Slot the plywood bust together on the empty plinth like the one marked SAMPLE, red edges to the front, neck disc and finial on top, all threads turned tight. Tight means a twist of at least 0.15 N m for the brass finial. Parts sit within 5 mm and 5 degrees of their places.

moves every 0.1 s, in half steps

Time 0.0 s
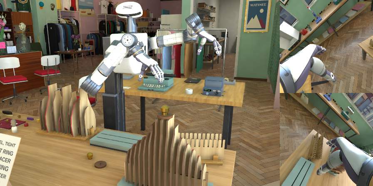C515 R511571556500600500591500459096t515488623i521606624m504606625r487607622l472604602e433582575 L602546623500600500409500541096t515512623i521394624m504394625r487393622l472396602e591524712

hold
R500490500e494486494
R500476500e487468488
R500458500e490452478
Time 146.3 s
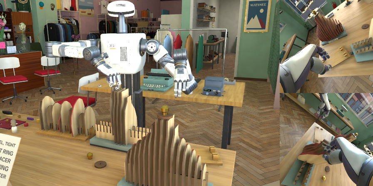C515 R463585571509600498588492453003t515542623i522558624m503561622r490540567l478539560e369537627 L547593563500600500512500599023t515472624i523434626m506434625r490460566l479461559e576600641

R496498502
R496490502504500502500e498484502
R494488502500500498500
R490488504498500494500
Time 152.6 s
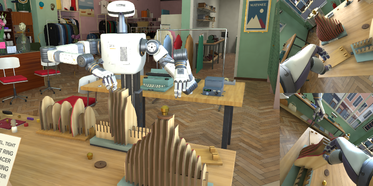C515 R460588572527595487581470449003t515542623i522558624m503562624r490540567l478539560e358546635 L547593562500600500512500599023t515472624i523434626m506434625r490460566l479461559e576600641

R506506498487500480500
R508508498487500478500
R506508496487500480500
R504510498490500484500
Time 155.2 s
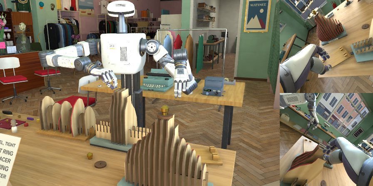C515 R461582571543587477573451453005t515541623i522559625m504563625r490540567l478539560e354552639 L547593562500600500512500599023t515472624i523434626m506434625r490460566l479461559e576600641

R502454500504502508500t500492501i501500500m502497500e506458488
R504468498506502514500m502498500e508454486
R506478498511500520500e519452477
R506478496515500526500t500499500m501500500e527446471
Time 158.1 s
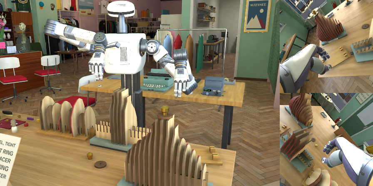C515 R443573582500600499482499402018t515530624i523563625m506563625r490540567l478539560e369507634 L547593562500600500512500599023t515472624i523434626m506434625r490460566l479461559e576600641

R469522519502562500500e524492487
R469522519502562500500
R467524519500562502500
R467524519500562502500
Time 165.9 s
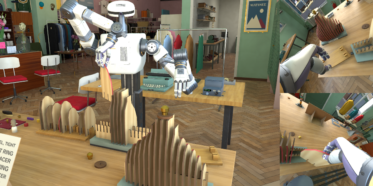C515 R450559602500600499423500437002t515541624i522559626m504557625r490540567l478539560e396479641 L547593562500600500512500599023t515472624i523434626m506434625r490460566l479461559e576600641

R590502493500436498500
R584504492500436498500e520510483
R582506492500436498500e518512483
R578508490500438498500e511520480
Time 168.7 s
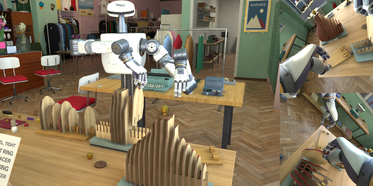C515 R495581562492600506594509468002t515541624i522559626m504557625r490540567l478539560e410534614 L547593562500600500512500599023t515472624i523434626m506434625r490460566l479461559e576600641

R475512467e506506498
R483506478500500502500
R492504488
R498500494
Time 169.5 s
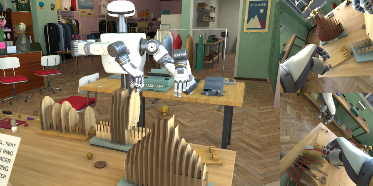C515 R491583557491599506594511468002t515541624i522559626m504557625r490540567l478539560e411535614 L547593562500600500512500599023t515472624i523434626m506434625r490460566l479461559e576599642

R500500502
R502502506
R504504506
R502508504
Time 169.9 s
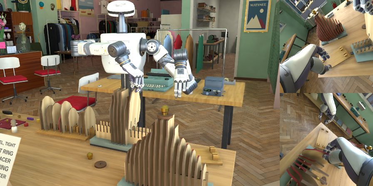C515 R491584558491599506594511468002t515541624i522559626m504557625r490540567l478539560e411535614 L547593562500600500512500599023t515472624i523434626m506434625r490460566l479461559e576599641

R502510502
R500512502
R500512500
R500512500500502500500
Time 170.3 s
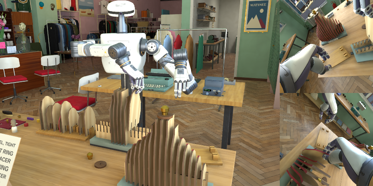C515 R491586558491599506594511467002t515541624i522559626m504557625r490540567l478539560e410537614 L547593562500600500512500599023t515472624i523434626m506434625r490460566l479461559e576599641

R500512500
R500512500
R500512500
R500512500
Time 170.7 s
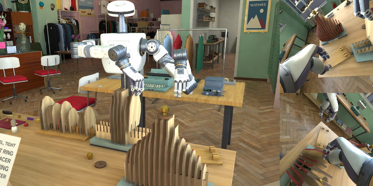C515 R491589558491599506594511467002t515541624i522559626m504557625r490540567l478539560e410538614 L547593562500600500512500599023t515472624i523434626m506434625r490460566l479461559e576599641

R502512500
R502512500
R502512500
R500512500
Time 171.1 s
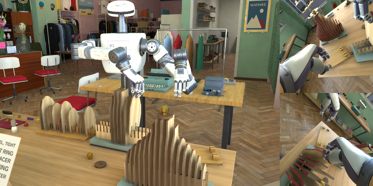C515 R492591558491599506594510467002t515541624i522559626m504557625r490540567l478539560e411540614 L547593562500600500512500599023t515472624i523434626m506434625r490460566l479461559e576599641

R500510500
R500510500
R500512500
R500512500
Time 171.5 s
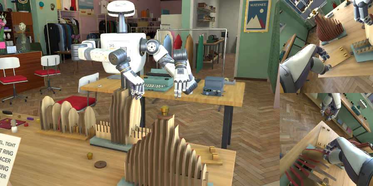C515 R492593558491599506594510467002t515541624i522559626m504557625r490540567l478539560e411541614 L547593562500600500512500599023t515472624i523434626m506434625r490460566l479461559e576599641

R500512500
R500512500
R500512500
R500510500
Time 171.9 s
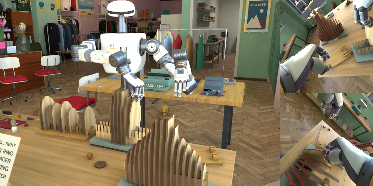C515 R492596558491599506594511467002t515541624i522559626m504557625r490540567l478539560e411543614 L547593562500600500512500599023t515472624i523434626m506434625r490460566l479461559e576599641

R500510500
R500508500
hold
hold
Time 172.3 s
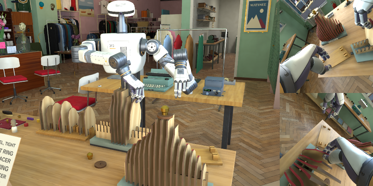C515 R492598558491599506594510467002t515541624i522559626m504557625r490540567l478539560e411544614 L547593562500600500512500599023t515472624i523434626m506434625r490460566l479461559e576599641

hold
R500502500502500504500
R496504500506500510500
R496506502508500516500
R494506502509500520500
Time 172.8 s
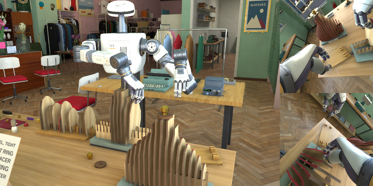C515 R491599558485598510593517467002t515541624i522559626m504557624r490540567l478539560e414543614 L547593562500600500512500599023t515472624i523434626m506434625r490460566l479461559e576599641

R494508502507500520500e540484499
R494508500507500520500
R494508500507500518500
R496508500506500514500
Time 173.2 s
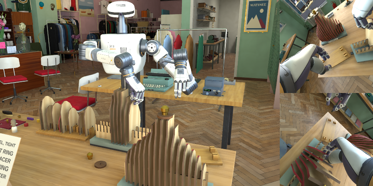C515 R489600558473595515590531468003t515540625i522559626m504557624r490540567l478539560e423541614 L547593562500600500512500599023t515472624i523434626m506434625r490460566l479461559e577600641

R496510500
R498512500
R498512500t499504498e500516500
R498512500t498503498
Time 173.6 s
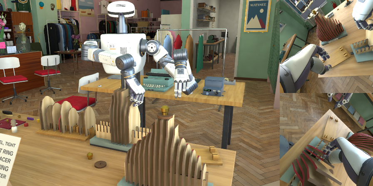C515 R489602558470594516589534469003t515540625i522559626m504557624r490540567l478539560e425542614 L547593562500600500512500599023t515472624i523434626m506434625r490460566l479461559e577600641

R500512502
R500512500t499507497
R500512500t500510496
R500512500
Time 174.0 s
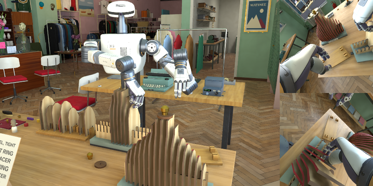C515 R489605558470594516589534469003t514539624i522558625m504556624r490540567l478539560e425545614 L547593562500600500512500599023t515472624i523434626m506434625r490460566l479461559e577600641

R500512500
hold
hold
hold
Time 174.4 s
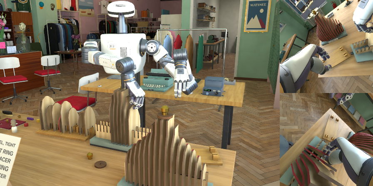C515 R489606558470594516589534469003t514539624i522558625m504556624r490540567l478539560e425545614 L547593563500600500512500599023t515472624i523434626m506434625r490460566l479461559e577600641

hold
R500502500t500504499i500499500m500499500
R502500498t500499500i500501500m500501500
R502490498t500498500i500502500m500502500
R502478498
R502460500
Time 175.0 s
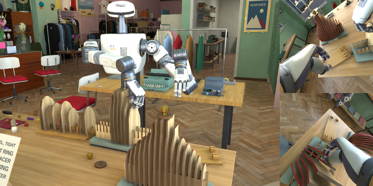C515 R489604558470594516589534469007t514537624i522560626m504558624r490540567l478539560e426544614 L547593562500600500512500599023t515472624i523434626m506434625r490460566l479461559e577600641

R500448502m500499500
R496434504t500498500i501500500m501500500
R490426506t500497501m501501501
R480418517500500498500i501500500m502502501
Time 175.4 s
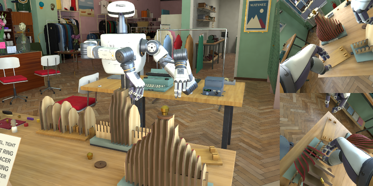C515 R488592559470594516589534469009t514536624i522560626m505558624r490540567l478539560e423538614 L547593562500600500512500599023t515472624i523434626m506434625r490460566l479461559e577600641

R469416529i501500500e436450500
R451416541498500496500t501499500e412446501
R441420550498500496500
R436422554498500496500
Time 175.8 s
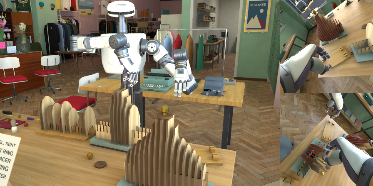C515 R480575566472595514589531468011t515534624i523560626m506560625r490540567l478539560e407528615 L547593562500600500512500599023t515472624i523434626m506434625r490460566l479461559e576600641

R436424554500500496500
R434428554500500494500
R429432552500500494500e411470531
R423440550500500494500e413474535
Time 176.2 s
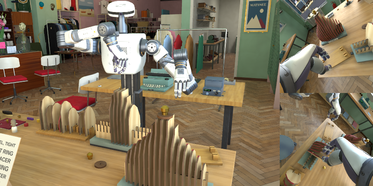C515 R467561577475596512591528468011t515534624i523560626m506560625r490540567l478539560e388522620 L547593562500600500512500599023t515472624i523434626m506434625r490460566l479461559e576600641

R417448546498500494500e411482541
R411460545498498494500e409496545
R405470541498498494500e409502551
R401480537500500494500e410510557
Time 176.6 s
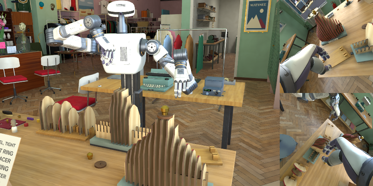C515 R449552586479597510592523468011t515534624i523560626m506560625r490540567l478539560e370520629 L547593562500600500512500599023t515472624i523434626m506434625r490460566l479461559e576600641

R397486533500500494500e414516561
R391492533498500494500e414522569
R389496531498500494500e418524574
R389500531498500494500e424526578
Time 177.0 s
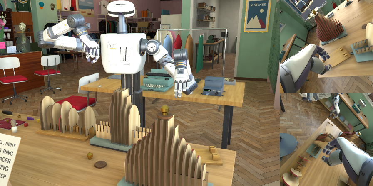C515 R428550593484598508593518467011t515534624i523560626m506560625r490540567l478539560e352524643 L547593562500600500512500599023t515472624i523434626m506434625r490460566l479461559e576600641

R391500531498498492500e432528580
R393504531498498492500e438528584
R393508531498500494500
R395518533498500494500
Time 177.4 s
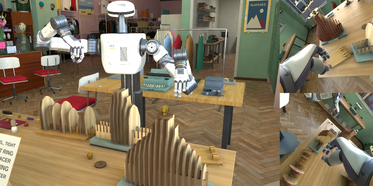C515 R406551599489599506594512468011t515534624i523560626m506560625r490540567l478539560e339529659 L547593562500600500512500599023t515472624i523434626m506434625r490460566l479461559e576600641

R399526535498500494500
R405538539498500496500
R409546539498500496500
R415556538498500496500e477526589
